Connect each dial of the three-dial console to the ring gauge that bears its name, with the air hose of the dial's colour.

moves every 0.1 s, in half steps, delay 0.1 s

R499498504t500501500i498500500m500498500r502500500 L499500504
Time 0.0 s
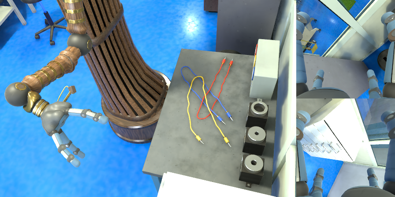C553 R421703363577551462476467409195t500390679i609500679m500609679r391500679e393702485 L593681636577556470463501407196t500610679i610500679m500390679r390500679e462709635

Rt500506501i491500502m500491502r509500502
Rt500532508i480500505m500480505r520500505
Rt500532508i480500505m500480505r520500505
Rt500532506i480500504m500480504r520500504
Rt500532501i480500502m500480502r520500502
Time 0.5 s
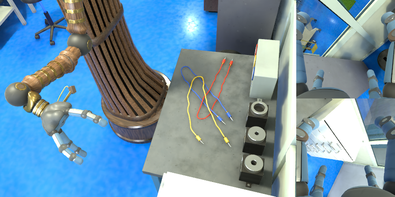C553 R421703363577551462476467409158t500416686i593500683m500593683r407500683e393702485 L593681636577556470463501407196t500610679i610500679m500390679r390500679e462709635

Rt500532499i479500502m500479502r521500502
Rt500528496i480500500m500480500r520500500
Rt500520495i483500499m500480499r517500499
Rt500515493i488500498m500480498r512500498
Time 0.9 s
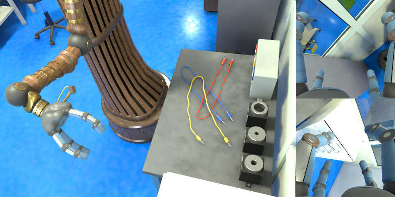C553 R421703363577551462476467409096t500454686i569500686m500569686r431500686e393702485 L593681636577556470463501407196t500610679i610500679m500390679r390500679e462709635

Rt500510495i491500498m500480497r509500498
Ri492500498m500480496r508500498
Ri493500497m500481495r507500497
Ri494500497m500481494r506500497
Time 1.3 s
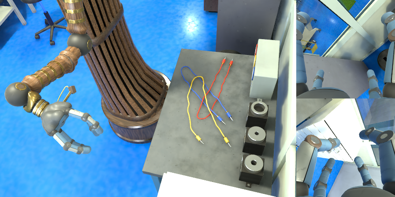C553 R421703363577551462476467409056t500469679i555500683m500545682r445500683e393702485 L593681636577556470463501407196t500610679i610500679m500390679r390500679e462709635

Ri495500497m500482493r505500497
R499496504i496500498m500482492r504500498
R498494506m500483491
Rm500484490
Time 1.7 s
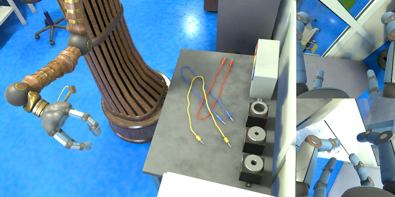C553 R421703363577551462476467409033t500470679i548500680m500523675r452500680e393702485 L593681636577556470463501407196t500610679i610500679m500390679r390500679e462709635

Rm500484490
Rm500485489
Rm500486488
Rm500487488
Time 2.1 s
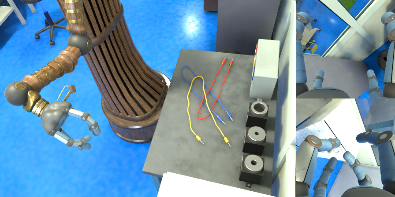C553 R421703364577551462476467409014t500470679i547500679m500503663r453500679e393702485 L593681636577556470463501407196t500610679i610500679m500390679r390500679e462709635

R501498503m500487487
R508496503497498501500m500488486
R515494499497496503500m500489486
R524494498496492507500m500490485
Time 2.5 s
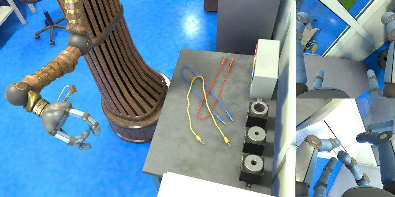C553 R421703363577551462477467409000t500470679i547500679m500487647r453500679e393702485 L593681636577556470463501407196t500610679i610500679m500390679r390500679e462709635

R535494497495490509500m500491485
R544492496492488510500m500492485
R551490494492486512500m500495487e500492481
R561488495489484513500m500497490e499492478
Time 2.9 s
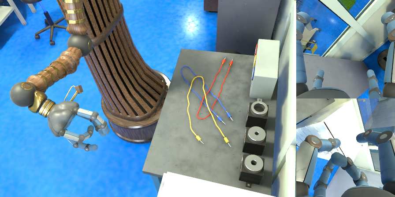C553 R429702362576555465486462409000t500470679i547500679m500476629r453500679e394701482 L593681636577556470463501407196t500610679i610500679m500390679r390500679e462709635

R567488495489482515500m500499492e504490476
R575488498486480516500m500500493e507488473
R583488499483476518500m500501494e510488472
R590490503483474520500e511486468
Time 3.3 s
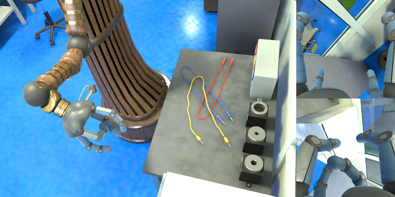C553 R444700360574561471504453412000t500470679i547500679m500474617r453500679e395699476 L593681636577556470463501407196t500610679i610500679m500390679r390500679e462709635

R593488506482474521500e512484466
R597490512480472523500e513482467
R602490516477468524500e514482465
R605492521475468525500e517480463
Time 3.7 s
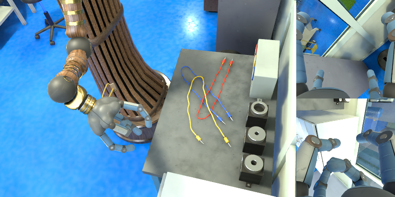C553 R465699361568569477531444423000t500470679i547500679m500474614r453500679e397695469 L593681636577556470463501407196t500610679i610500679m500390679r390500679e462709635

R605494525474466527500e519480464
R605496532472464526500e521476463
R605498538471462528500e523476463
R604500542469460530500e526474462
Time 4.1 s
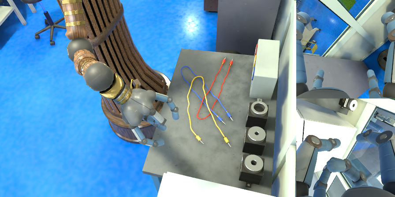C553 R489699366558578479561441447000t500470679i547500679m500474614r453500679e401691461 L593681636577556470463501407196t500610679i610500679m500390679r390500679e462709635

R602502547467460529500e526474462
R598504552468458527500e527472465
R601502562468456525500e529470463
R609498577470456521500e532464460
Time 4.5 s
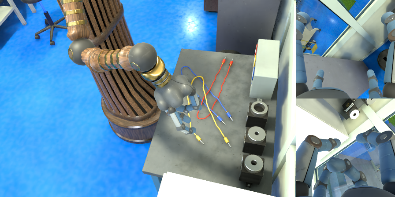C553 R512700375546585476585450485000t500470679i547500679m500474614r453500679e407685452 L593681636577556470463501407196t500610679i610500679m500390679r390500679e462709635

R610496592473454518500e537460460
R604500603475452519500e541456459
R592506607475452519500e541456459
R578512607476454519500e542454464
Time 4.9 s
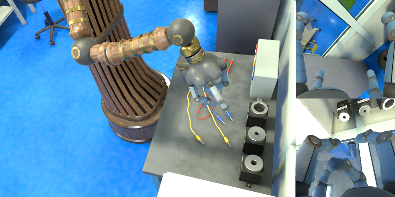C553 R537701394541587472590466526000t500470679i547500679m500474614r453500679e415676443 L593681636577556470463501407196t500610679i610500679m500390679r390500679e462709635

R564520604476454519500e543452466
R552526602476454519500e543452468
R539532598476454519500e543452472
R527536589476456519500e543450474
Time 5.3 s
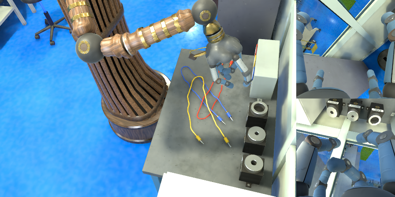C553 R552706417537587469578489562000t500470679i547500679m500474614r453500679e424666436 L593681636577556470463501407196t500610679i610500679m500390679r390500679e462709635

R515540581476458519500e544450477
R505544573478460522500e544452481
R496544562478462522500e546450484
R488544553478464520500e543450485
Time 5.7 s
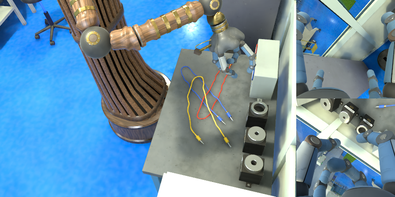C553 R557715435534587464553514583000t500470679i547500679m500474614r453500679e433655430 L593681636577556470463501407196t500610679i610500679m500390679r390500679e462709635

R483544543480466521500e542454489
R476542532480468521500e541454491
R473540525480470521500e538456494
R471536518481472519500e537458496
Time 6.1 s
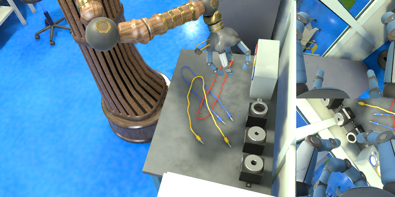C553 R553726444531585457526536590000t500470679i547500679m500474614r453500679e441644427 L593681636577556470463501407196t500610679i610500679m500390679r390500679e462709635

R470532509481474519500e535460497
R468528502483476520500e532462498
R468524495485480518500e530462500
R469522492486482516500e527466501
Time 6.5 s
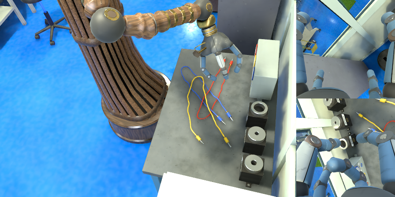C553 R547733446528582450501552586000t500470679i547500679m500474614r453500679e448635426 L593681636577556470463501407196t500610679i610500679m500390679r390500679e462709635

R470518488487482514500e525468500
R472514488487484513500e525472502
R475510487488488511500e522476503
R479508487490490511500e520480505
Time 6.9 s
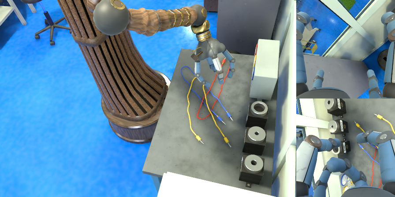C553 R541738443526579445483560578000t500470679i547500679m500474614r453500679e453627426 L593681636577556470463501407196t500610679i610500679m500390679r390500679e462709635

R481506487492490510500e518482504
R484504490494492506500e514484503
R485504493494496504500e511490504
R491500495496496505500
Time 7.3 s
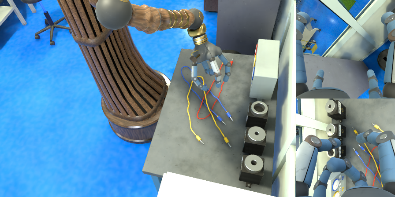C553 R537740440525577442473563573000t500470679i547500679m500474614r453500679e456623426 L593681636577556470463501407196t500610679i610500679m500390679r390500679e462709635

R494500498
hold
R497498501
hold
hold
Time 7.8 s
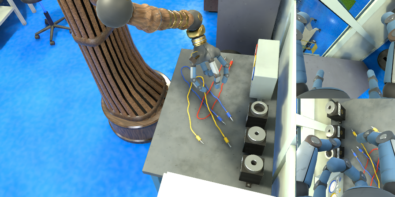C553 R535740439525577441471564571000t500470679i547500679m500474614r453500679e457622426 L593681636577556470463501407196t500610679i610500679m500390679r390500679e462709635

hold
hold
R498498499
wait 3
R497500501 L497500501
R497508501e505512504 L497508501e504510501
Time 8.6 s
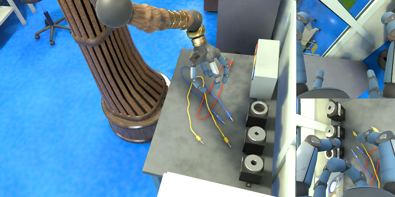C553 R535740439525577441471564571000t500470679i547500679m500474614r453500679e456622426 L593681636577556470463501407196t500610679i610500679m500390679r390500679e462709635

R497522501e505524504 L497522501e506524502
R499534502e505538504 L497534501e506536502
R499542502e503546503 L499542502e501540498
R497548501e504550506 L499548502e497540497
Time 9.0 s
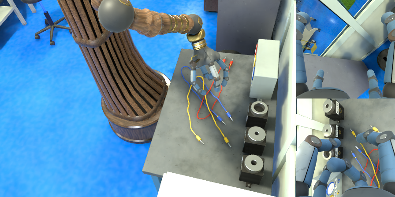C553 R536747439525577441471564571000t500470679i547500679m500474614r453500679e457627426 L593687636577556470463501407196t500610679i610500679m500390679r390500679e462714635

R497542501498500499500e503546503 L497544503e498540499
R497540501e503544503 L497540501e500540500
R497536501e504540501 L497536501e504538501
R497534501e502538501 L497536501e504538501
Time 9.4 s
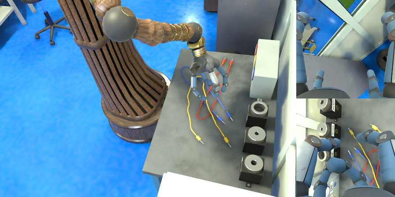C553 R535757439525577441471564571000t500470679i547500679m500474614r453500679e457637427 L593698636577556470463501407196t500610679i610500679m500390679r390500679e461723634

R497536501e502540501 L497536501e504538501
R497538501e502540501 L499538504e504538501
R499536502e502540501 L499536502e504538501
R499534502e502538501 L497534501e506538500
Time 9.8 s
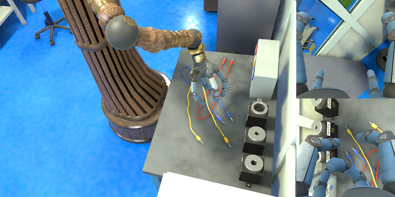C553 R535765439525577441471564571000t500470679i547500679m500474614r453500679e457645427 L593706636577556470463501407196t500610679i610500679m500390679r390500679e461732634

R498534499e502538501 L497534501e506540500
R497538501e502540501 L499538502e504540501
R497538501e502540501 L497538501e504540501
R499530502e502536501 L497532501e508540503
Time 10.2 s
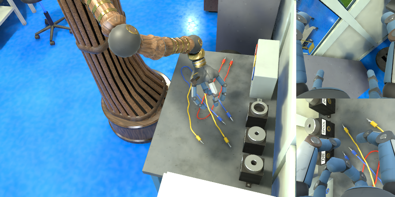C553 R535774439525577441471564571000t500470679i547500679m500474614r453500679e457654427 L593715636577556470463501407196t500610679i610500679m500390679r390500679e461740634

R499518502e501524498 L497520501e513532504
hold
hold
hold
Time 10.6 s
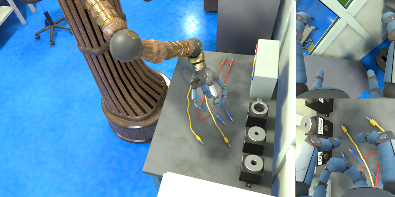C553 R536777439525576440471564571000t500470679i547500679m500474614r453500679e457659426 L593718636577556470463501407196t500610679i610500679m500390679r390500679e462747635

hold
hold
Rt500511501i491500501r509500501 L499500502
Rt500518496i492500502r508500502
Rt500525489i492500502r508500502
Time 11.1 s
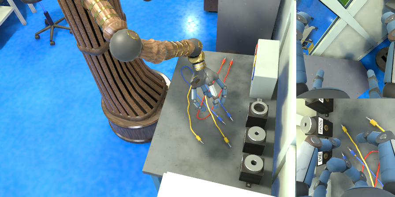C553 R535778439525577441471564571000t500472680i546500679m500474614r454500679e457659426 L593718636577556470463501407196t500610679i610500679m500390679r390500679e462747635

Rt500527483i492500501r508500501
Rt500524484i492500501r508500501
Rt500520486i492500501r508500501
Rt500518486i491500500r509500500
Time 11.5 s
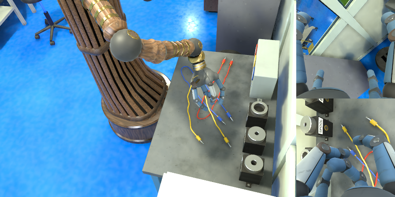C553 R535778439525576440471564571000t500505664i536500682m500474614r464500682e457659426 L593718636577556470463501407196t500610679i610500679m500390679r390500679e462747635

Ri489500499r511500499
Ri487500497r513500497
Rt500510489i489500497m500498499r511500497
Rt500507491
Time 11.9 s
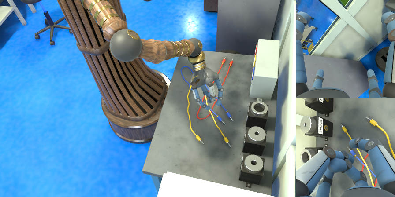C553 R535778439525576441471564571000t500516656i524500681m500477614r476500681e457659426 L593718636577556470463501407196t500610679i610500679m500390679r390500679e462747635

Rt500506492
R498500499t500506491
R502512494t500506492
R508528490496502499500
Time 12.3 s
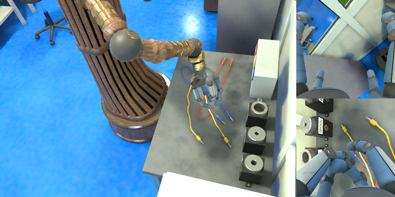C553 R535778439525576441471564571000t500518652i517500679m500477613r483500679e457659426 L593718636577556470463501407196t500610679i610500679m500390679r390500679e462747635

R514550484e501556517
R518570477496504499500t500506495e489582521
R514578477500504500500
R512576483504502499500t500505495
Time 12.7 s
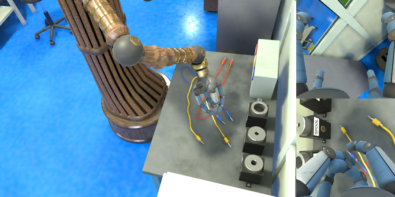C553 R539789435523575438472566570000t500518652i517500679m500477613r483500679e457671430 L593719636577556470463501407196t500610679i610500679m500390679r390500679e462747635

R508558488t500506494
R504536495502500501500t500506492e495536515
R501516498t500506491e491524508
Rt500506492
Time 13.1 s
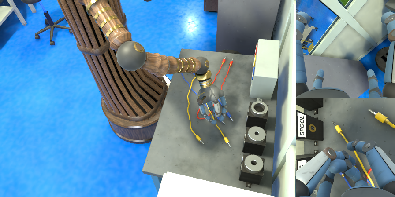C553 R541802432522577440473564572000t500518652i517500679m500477613r483500679e457681434 L593718636577556470463501407196t500610679i610500679m500390679r390500679e462747635

hold
hold
R504506487
R510514470t500506495
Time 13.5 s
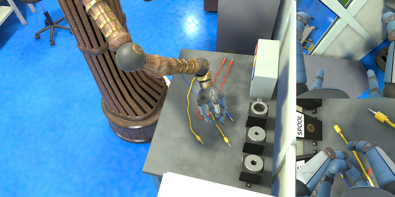C553 R541803432522577440473564572000t500518650i517500679m500477613r483500679e456682434 L593718636577556470463501407196t500610679i610500679m500390679r390500679e462747635

R517524457501500498500
R519530450t500506495e495528515
R513530460t500505496e486540516
R506528477t500506495e490538518
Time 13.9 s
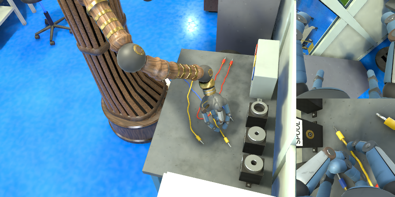C553 R545808422522577440473564572000t500518652i517500679m500477613r483500679e456685436 L593718636577556470463501407196t500610679i610500679m500390679r390500679e462747635

R501524490499498497500t500506492e501524515
R501518496e506514513
R501510498t500506492
Rt500506493i501502500r499501500
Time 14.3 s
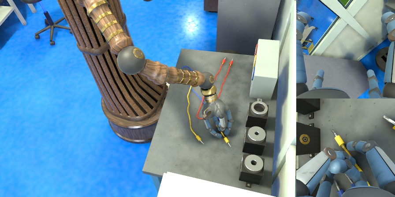C553 R546814418523576440473565572000t500518651i517499679m500477613r484499679e455691439 L593718636577556470463501407196t500610679i610500679m500390679r390500679e462747635

R497504501i502504501r497503501
Rt500506494i503505501r496504501
Rt500505495i489504497r510503497
Ri483503490r517502490
Rt500505495
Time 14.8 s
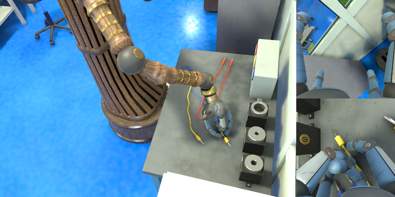C553 R546814418523576440473565571000t500518651i516499678m500477612r484499678e455691439 L593718636577556470463501407196t500610679i610500679m500390679r390500679e462747635

Rt500506495i493501494r508501494
Ri487502491r513501491
Rt500506492i486502491r514502491
Ri485502490r515502490
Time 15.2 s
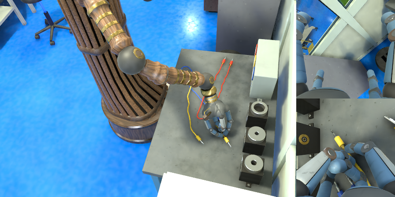C553 R546815418523576440473565571000t500518652i510500675m500477613r490500675e455691439 L593718636577556470463501407196t500610679i610500679m500390679r390500679e462747635

Rt500506492
Ri484502490
hold
Ri484502489r516502489
Rt500505495
hold
Rt500505495i486501492r514500492
Rt500505496i483500489r516500489
Rt500506495
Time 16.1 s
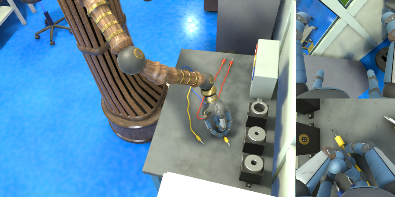C553 R546815418523576440473565571000t500518652i510500675m500477613r490500675e455691439 L593718636577556470463501407196t500610679i610500679m500390679r390500679e462747635

Rt500506492
hold
Rt500506492
hold
hold
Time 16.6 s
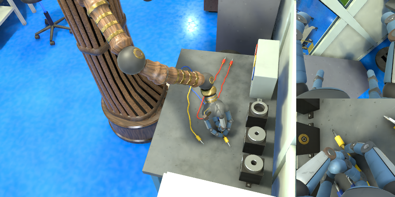C553 R546815418523576440473565571000t500518649i510499675m500477612r490499675e455691439 L593718636577556470463501407196t500610679i610500679m500390679r390500679e462747635

hold
Rt500505495
Rr517500489
Rt500505496
hold
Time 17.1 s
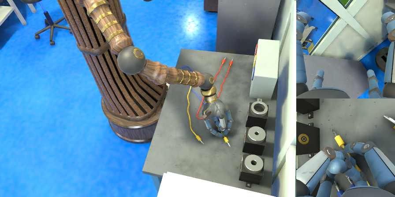C553 R546815419523576440473565571000t500518651i510499675m500476612r490499675e455691439 L593718636577556470463501407196t500610679i610500679m500390679r390500679e462747635

R498496499t500505496
R498486499t500506495
R498474499t500506492
R494458492
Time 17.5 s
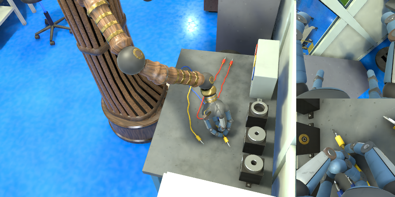C553 R546814418523576440473565572000t500518652i510499675m500477612r490500675e455690439 L593718636577556470463501407196t500610679i610500679m500390679r390500679e462747635

R491450482t500506492
R491458484
R491470489
R496484494
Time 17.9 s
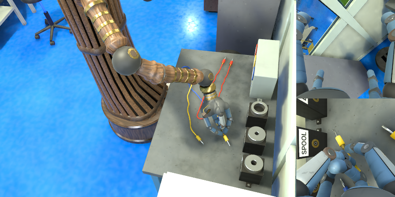C553 R545805416524576440473565572000t500519650i510500675m500477612r490500675e451685433 L593718636577556470463501407196t500610679i610500679m500390679r390500679e462747635

Rt500505495
hold
Rt500505496
R498496499
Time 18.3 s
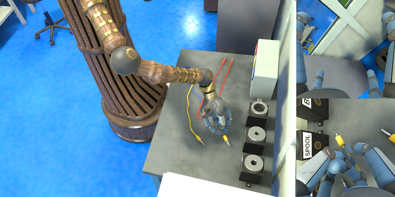C553 R544803415523576440473564572000t500518651i510500675m500476612r490500675e450683432 L593718636577556470463501407196t500610679i610500679m500390679r390500679e462747635

R494494494500494500500
R490492486498488499500t500506492
R483486475496482499500
R478482465497474497500t500506492e445484469
